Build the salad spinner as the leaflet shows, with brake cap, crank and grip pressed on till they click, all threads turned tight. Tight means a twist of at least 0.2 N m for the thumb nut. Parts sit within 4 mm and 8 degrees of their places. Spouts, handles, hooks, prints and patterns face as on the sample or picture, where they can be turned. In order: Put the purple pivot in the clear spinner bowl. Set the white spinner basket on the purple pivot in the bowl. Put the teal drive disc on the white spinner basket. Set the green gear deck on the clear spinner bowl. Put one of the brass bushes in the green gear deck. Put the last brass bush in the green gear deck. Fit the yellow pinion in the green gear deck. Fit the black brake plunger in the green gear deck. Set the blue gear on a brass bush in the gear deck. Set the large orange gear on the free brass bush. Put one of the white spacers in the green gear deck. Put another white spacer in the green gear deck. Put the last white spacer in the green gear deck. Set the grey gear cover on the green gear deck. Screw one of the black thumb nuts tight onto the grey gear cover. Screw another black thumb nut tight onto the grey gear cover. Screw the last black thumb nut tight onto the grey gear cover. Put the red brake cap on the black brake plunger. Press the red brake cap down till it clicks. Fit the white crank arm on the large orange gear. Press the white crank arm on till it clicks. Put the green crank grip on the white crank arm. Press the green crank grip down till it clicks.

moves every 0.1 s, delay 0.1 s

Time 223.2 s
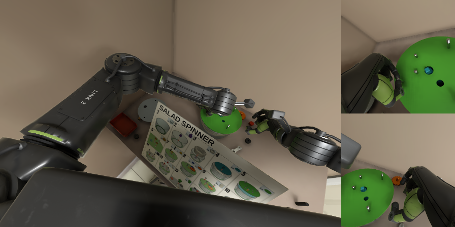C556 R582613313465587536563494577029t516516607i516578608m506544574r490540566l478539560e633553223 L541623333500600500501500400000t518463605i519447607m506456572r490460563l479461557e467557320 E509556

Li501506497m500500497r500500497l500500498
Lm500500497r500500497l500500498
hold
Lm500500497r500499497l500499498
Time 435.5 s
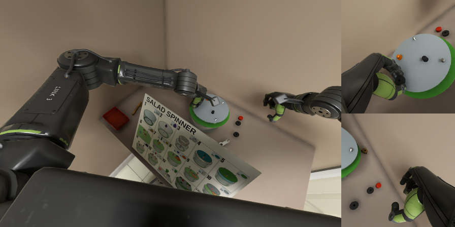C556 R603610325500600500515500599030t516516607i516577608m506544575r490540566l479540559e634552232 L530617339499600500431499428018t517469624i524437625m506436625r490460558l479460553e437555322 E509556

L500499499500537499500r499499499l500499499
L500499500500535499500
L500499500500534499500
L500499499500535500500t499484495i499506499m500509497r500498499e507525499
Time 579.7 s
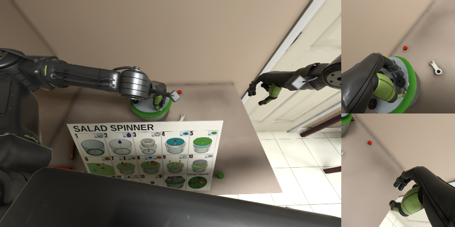C556 R583590327500600500470500595033t515523624i524571625m507570625r490540566l479539560e632546242 L489605330500600500464500407025t515477624i524438625m506436625r490460566l479460560e403549310 E509556

L499499499500546501500t501481494i499509497m499510496r500500497e481480484
L499499499500543500500t500483495r500500497l501500497e489470489
L500499500500537499500i498510497r500500497
L500499500500535500500r500500497l500500498
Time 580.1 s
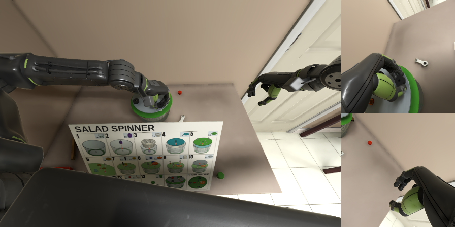C556 R583591327500600500470500595033t515523624i524571625m507570625r490540566l479539560e633547242 L489606330499600500417499445018t517471623i524438625m505439625r490460563l479460556e395543304 E509556

L499499500500535500500t499483495r500500497l500500498e506499504
L499499500500536500500l500500498
L500499499500537500500r500499497l500499498
L500499499500542500500e518513515
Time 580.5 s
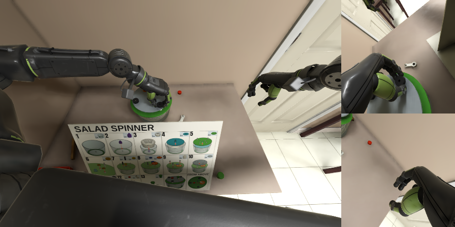C556 R583591327500600500470500595033t515523624i524571625m507570625r490540566l479539560e633547242 L489606331499600500400499493018t516472624i523439625m505439625r490460559l479460554e396542305 E509556

L499499499500548500500t498485496i499508498m501507497l500499498
L500499499500552500500t498488497i499506498m501506498r499499499
L500500499500553500500t498486496i499508497m500507497l500499499e539507522
L500500499500553500500t499484495m500508497r500499499
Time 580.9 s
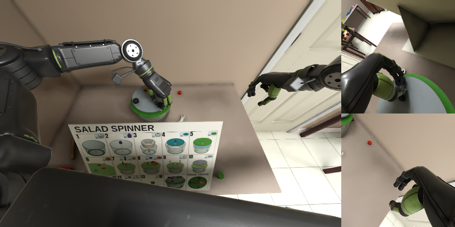C556 R583591327500600500470500595033t515523624i524571625m507570625r490540566l479539560e633547242 L489606330500600500418500557018t516472624i523439625m506439625r490459557l478459551e406548312 E509556

L499499499501553501500t499482495r500498499
L499499498501548501500e540500514
L500500499500541501500
L499499499500526501500
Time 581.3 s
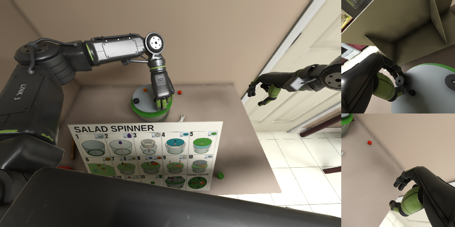C556 R583591327500600500470501595033t515523624i524571625m507570625r490540566l479539560e633547242 L489606330501600500479500598018t515472624i524439625m506439625r490457556l478458551e423549319 E509556

L499499499501510501500
Lt499488496i499506498m500507497
Lt499489497
Li499505499
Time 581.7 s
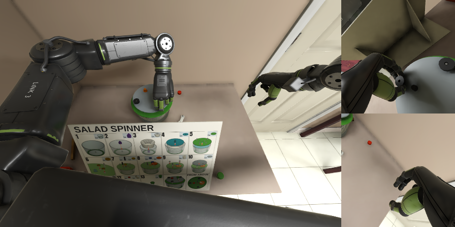C556 R583591327500600500470500595033t515523624i524571625m507570625r490540566l479539560e632547242 L489606330500600500502500600018t515472624i524439625m506439625r490457556l478458551e429549321 E509556

Lm500506498
hold
Lt499494499i499503499m500503499
Lt500501500i500500499m500501500
Lt500502500i500498500m500498500
Lt500504500i500496500m500496500
Lt500504500i500496500m500496500
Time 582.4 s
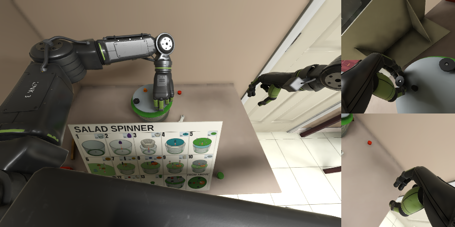C556 R583591327500600500470500595033t515523624i524571625m507570625r490540566l479539560e632547242 L489606330500600500502500600022t515474624i524437625m506438626r490457556l478458551e429549321 E509556

Lt500502500
Lt500499500i500497500m500496500r500502502l500501502
Lt500499500r500501504l500501503
L499499499500492500500i500498500r500503505l501502506
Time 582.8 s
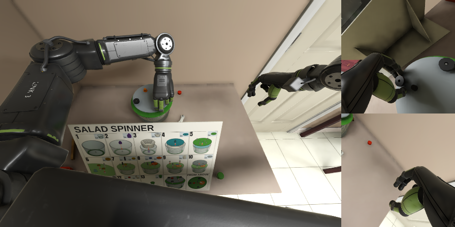C556 R583591327500600500470500595033t515523624i524571625m507570625r490540566l479539560e632547242 L489606330500600500502500600029t515477624i524433625m506433625r490458556l478459551e429549321 E509556

L499499499500478500500m500499500r500501506e483499495
L498500499500464499500i500499501m500499500l500500503
L498499500500454499500r500499503l500500502e462500487
L498499500500449499500r500500502l500500502
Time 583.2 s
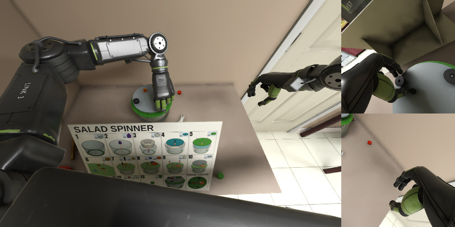C556 R583591327500600500470500595033t515523624i524571625m507570625r490540566l479539560e632547242 L489606330500600500473499596031t515476624i524431625m507431625r490460563l478460557e422549319 E509556

L499499499500448499500r500500502e458494480
L500499499500448499500
L500498500501447500500
L499499499501452499500l501501500e475483481
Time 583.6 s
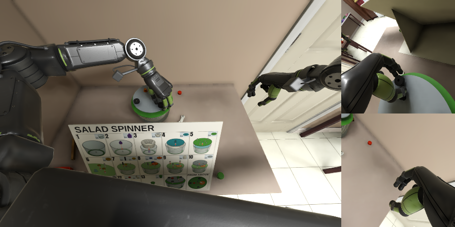C556 R583591327500600500470500595033t515523624i524571625m507570625r490540566l479539560e633547242 L489606330499600500414499550031t515476624i524431626m507430625r490459566l478460559e405547311 E509556

L500499499500460498500
L500499499500465499500e491479490
L499499500500467500500
L499499499500468500500
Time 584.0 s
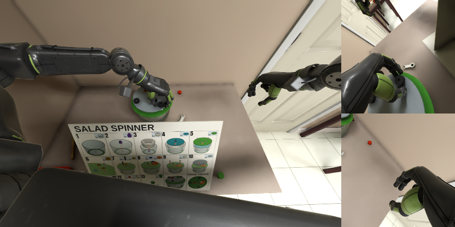C556 R583591327500600500470500595033t515523624i524571625m507570625r490540566l479539560e633547242 L489606331499600500401499490031t515476624i524431626m507430625r490460566l479461559e397539305 E509556

L500499498500468499500e497502498
L500499499500467499500e499518502
L499499500500462500500e503532507
L499498501500457500500e509535512
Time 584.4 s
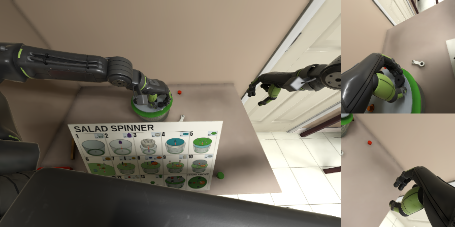C556 R583591327500600500470500595033t515523624i524571625m507570625r490540566l479539560e633547242 L489606330499600499416499445031t515476624i524431626m507430625r490460566l479461559e396539304 E509556

Re500498500 L499498501501457499500
L500499500501460499500
L501498500501473499500
L500500499500488500500
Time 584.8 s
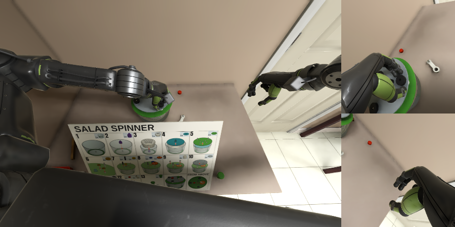C556 R583591328500600500470500595033t515523624i524571625m507570625r490540566l479539560e633547242 L489606331500600500463500407031t515476624i524431626m507430625r490460566l479461559e403548310 E509556

hold
hold
L499499499t500498501i500504500m500503500
Lt500496501i500507500m500505500
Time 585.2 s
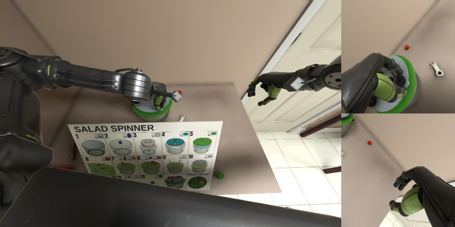C556 R583591327500600500470500595033t515523624i524571625m507570625r490540566l479539560e633547242 L489606331500600500473500404031t515476624i524431626m507430625r490460566l479461559e405549312 E509556

Lt500495500i500507500m500505500
L499499499t500494500i500507500m500505500
Lt500498500i500502500m500505500
Lm500506500
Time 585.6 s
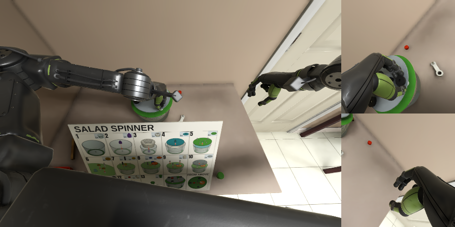C556 R583591327500600500470500595033t515523624i524571625m507570625r490540566l479539560e633547242 L489606331500600500473500404021t515473625i524437626m507436626r490460566l479461559e405548312 E509556

Lt501491497i499507498m500503498
L499499499500503500500t501483495i498510497m499506497r500500497l500500498
L499499499500515500500t501482495i498510497l501500497
L499499499500529501500r500500497
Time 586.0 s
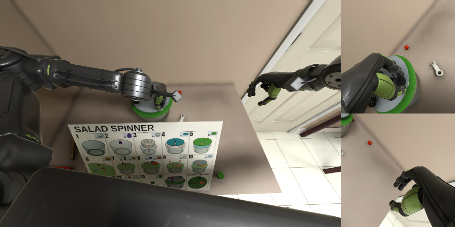C556 R583591327500600500470500595033t515523624i524571625m507570625r490540566l479539560e633547242 L489606331500600500471500404019t515472625i524439626m506437625r490460565l479461559e405548311 E509556

L499499499500538501500m500506497r500500497l501499497
Re499500501 L499500499500542500500t501482495i498511497m500507497r500500497e479491484
L499500499500542500500t502480494i498512496m500508496r500500497l500500498
L499499499500539500500t502478493m500509496r500500497l500500498
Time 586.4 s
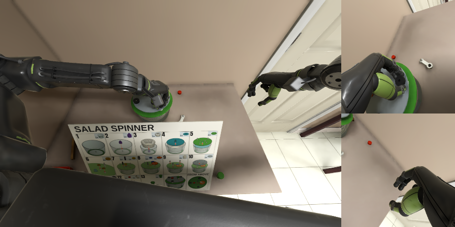C556 R583591327500600500470500595033t515523624i524571625m507570625r490540566l479539560e633547242 L489606330499600500428499431018t515471625i524439626m506437625r490460561l479460555e396547305 E509556

L499499500500537500500i498512496l500500498
L499499500500537500500r500499498l500499498
L499500500500538500500e508503507
L500500499500539500500
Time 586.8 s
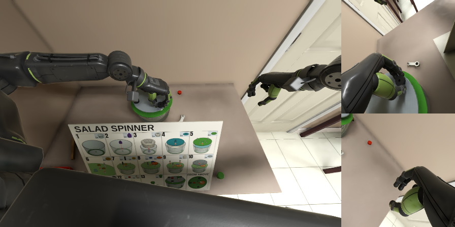C556 R583591327500600500470500595033t515523624i524571625m507570625r490540566l479539560e633547242 L489606331499600500402499480018t515471625i524439626m506438625r490460558l479460552e395546304 E509556

L500500499500543500500r499499499l500499499
L500500499500549500500
L500500499500552500500e536509523
L500500499500553501500t501478493r500499499l500499500
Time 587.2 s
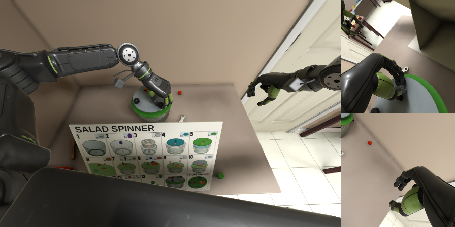C556 R583591327500600500470500595033t515523624i524571625m507570625r490540566l479539560e633547242 L489606331500600500409500542018t515471625i524439626m506438625r490458557l478459551e403550310 E509556

L500500498500553501500
L500500498500553501500e545501518
L499500499500548501500
L499500499501540501500
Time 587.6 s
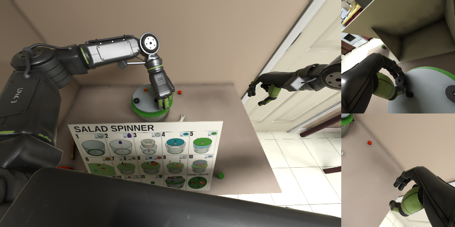C556 R583591327500600500470500595033t515523624i524571625m507570625r490540566l479539560e633547242 L489606330501600500465500593018t515471625i524439626m506438625r490458556l478458551e420552318 E509556

L499500499501524501500
hold
hold
hold
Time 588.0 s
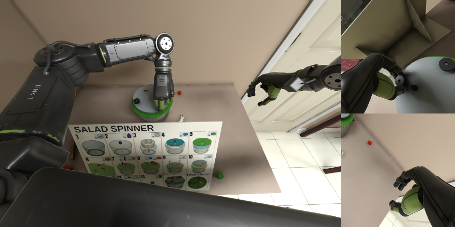C556 R583591327500600500470500595033t515523624i524571625m507570625r490540566l479539560e632547242 L489606331500600500501500600018t515471625i524439626m506438625r490458556l478458551e428552321 E509556

L498500499500501500500t501488497i499506498m500505498
Lt500499500i500501500m500501500
Lt500502500i500498500m500498500
Lt500504500i500496500m500496500
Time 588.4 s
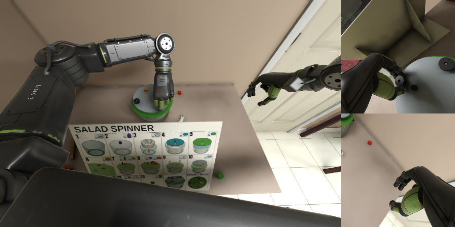C556 R583591327500600500470500595033t515523624i524571625m507570625r490540566l479539560e632547242 L489606330500600500502500600019t514472625i524439626m507437625r490458556l478458551e429552321 E509556

Lt501506500i500490500m500493500r500501502l500501501
Li499489499r500501504l500502503
L499499499t501501499i499490499m500497500r500501503l501502506
Lt500498499r500501506l500501504
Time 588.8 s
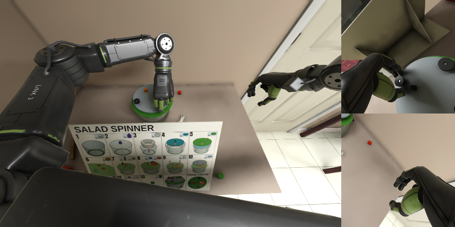C556 R583591327500600500470500595033t515523624i524571625m507570625r490540566l479539560e632547242 L489606330500600500502500600032t515478625i524431626m507431625r490459558l478459552e429552321 E509556

L499499499500493500500i500501500l500500503e497496500
L499499499500479500500t500499500i500504500r500501504
L499499500501465500500r500500502l501500502
L498499500501454499500r500500502e463501488
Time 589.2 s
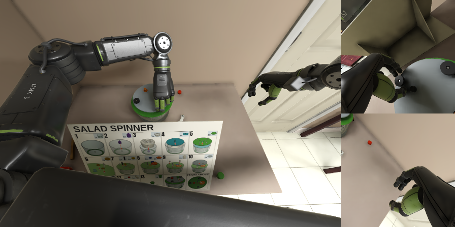C556 R583590327500600499470501595033t515523624i524571625m507570625r490540566l479539560e632547242 L489605330500600500488500599032t515476624i523428625m507430625r490460564l478460557e426550320 E509556

L498499500500449499500
L499499499500448499500l500501501e458496481
L499499499500448499500
L499498500501447499500
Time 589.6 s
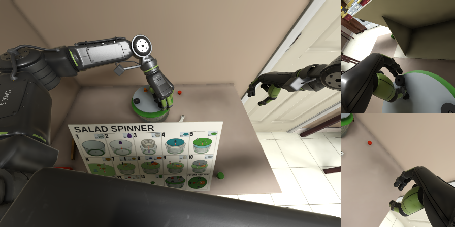C556 R583591327500600500470500595033t515523624i524571625m507570625r490540566l479539560e633547242 L489606331499600500426499567031t515476624i523430625m507430625r490460566l479460559e409551314 E509556

L499499500501450499500e471485480
L500499499500458499500
L500498499500463499500e490480490
L500500499500465499500
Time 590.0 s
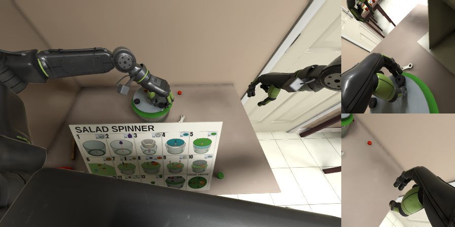C556 R583592327500600500470500595033t515523624i524571625m507570625r490540566l479539560e633547242 L489607331499600500400499502031t515476624i523430625m507430625r490460566l478461559e397546306 E509556

L500499498500466499500e497495496
L500498498500466500500e499509500
L499499500500463500500e500523503
Re500502502 L499499501500458499500e508530508
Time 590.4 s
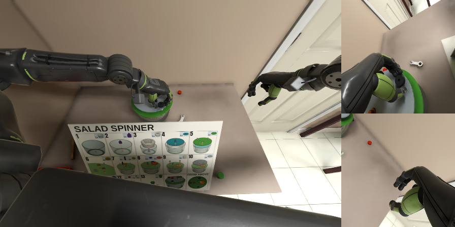C556 R583591327500600500470500595033t515523624i524571625m507570625r490540566l479539560e633547242 L489606330499600500412499453031t515476624i523430625m507430625r490460566l478461559e395543304 E509556

L499498501500454499500
L500498501501457499500
L501499500501464499500
L500499499500479500500
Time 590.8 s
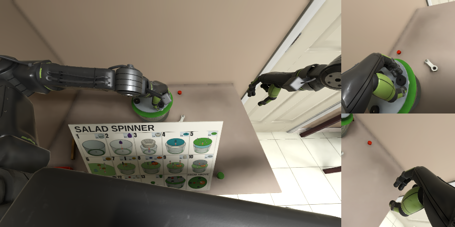C556 R583591327500600500470501595033t515523624i524571625m507570625r490540566l479539560e633548242 L489606331500600499456499410031t515476624i523430625m507430625r490460566l478461559e401552309 E509556

hold
hold
Li500499500m500501500
L499499498t500496500i500503500m500505500
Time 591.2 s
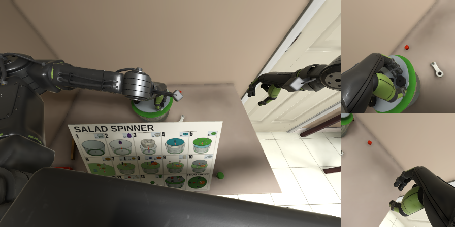C556 R583591327500600500470500595033t515523624i524571625m507570625r490540566l479539560e633548242 L489606331500600499473499404031t515476624i523430625m507430625r490460566l478461559e405552312 E509556

L499499498501500500500
L499499498t500496500m500505500
Lt500501500i500503500m500505500
Li500503500m500505500
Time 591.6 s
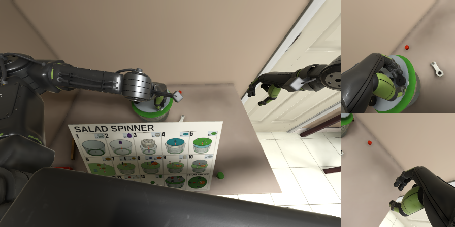C556 R583591327500600500470500595033t515523624i524571625m507570625r490540566l479539560e633548242 L489606331500600500473500404024t515473624i523433625m507435625r490460566l478461559e405552312 E509556

Li500503501m500499500
Li500503500
L499499499500502500500i500504500m500499500
L499499499500515500500t500499500i500501500m500501500
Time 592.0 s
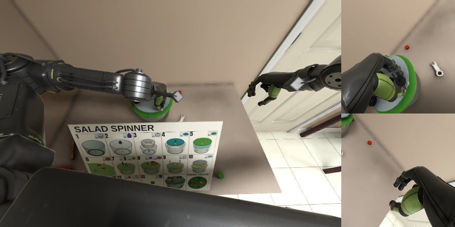C556 R583591327500600500470500595033t515523624i524571625m507570625r490540566l479539560e633548242 L489606331500600500473500404024t515474624i523436626m507436625r490460566l478461559e405552312 E509556

L499499499500530500500t500493499i500503499m500504499r500500499l501500499
L499500499500541500500t501489498i499505498m499506498r500500497l501500497e474491482
Re499497501 L499500498500546501500t501486496i499508497m499507497e480477484
L499499499500544500500t501485495i499509497r500500497l501500497e489470489
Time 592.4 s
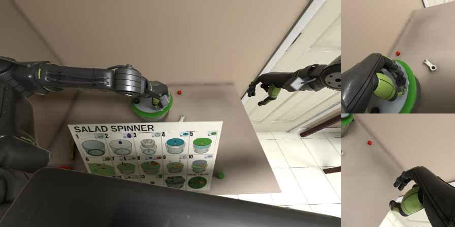C556 R583591327500600500470500595033t515523624i524571625m507570625r490540566l479539560e633548242 L489606330499600500439499421020t515472624i523437625m506438625r490460565l479461558e398551306 E509556

L500499500500539500500t501484495i499510497m500507497r500500497
L500499500500536500500t501483495r500500497l501499498
L500499500499536500500r500500497l500500498
L499499499500536499500r500500497l500500498e509502507
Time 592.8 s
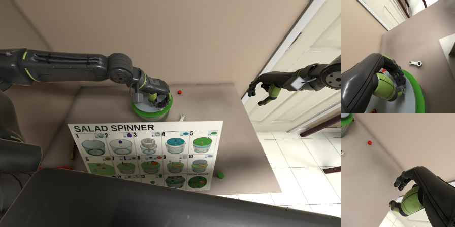C556 R583591327500600500470500595033t515523624i524571625m507570625r490540566l479539560e633547242 L489606331499600500405499469018t516471624i524437625m506439624r490460561l479461555e395542304 E509556

L499499499500537499500
L499499499500543500500r500499498l500499498
L500500499500550500500
L501500499500553500500e535510522
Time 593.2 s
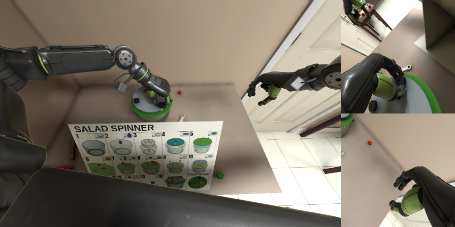C556 R583591327500600500470500595033t515523624i524571625m507570625r490540566l479539560e633547242 L489606331500600500403500525018t516471624i524437625m506439624r491460558l479460553e400546308 E509556

L500499499500554500500t500483495r499499499l500499499
L500499499501554501500
L500500499501553501500e546502519
L500500499500547501500i498510497m500506498r500498499l500499500
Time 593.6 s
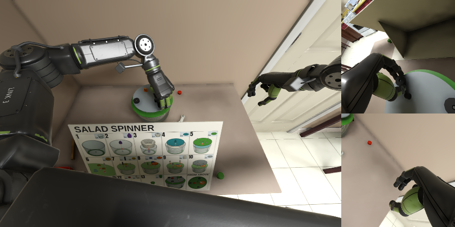C556 R583591327500600500470500595033t515523624i524571625m507570625r490540566l479539560e633547242 L490606331501600500449500586018t515471624i524437625m506439624r490459557l478459551e416550317 E509556

L499499499500540501500e534497509
L499499499501524501500
L498500499501509501500
Lt500486496i499509497m500505498
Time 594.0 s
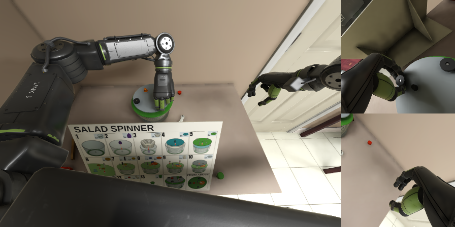C556 R583591327500600500470500595033t515523624i524571625m507570625r490540566l479539560e632547242 L490606330500600499502501600018t515471624i523437625m506439625r490457556l478458551e429549321 E509556

Lt500489497i499507498m500503498
hold
hold
hold
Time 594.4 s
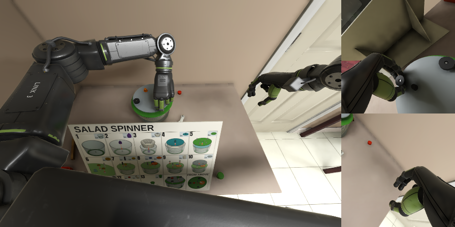C556 R583591327500600500470500595033t515523624i524571625m507570625r490540566l479539560e632547242 L489606330500600500504500600019t514471624i523437625m506438624r490457556l478458551e430549321 E509556

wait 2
Lt501494499i500504499m500502500
Lt500499500i500501500m500501500
Lt500502500i500498500m500498500
Lt500504500i500496500m500496500
Li500496500m500496500
Lt500502500
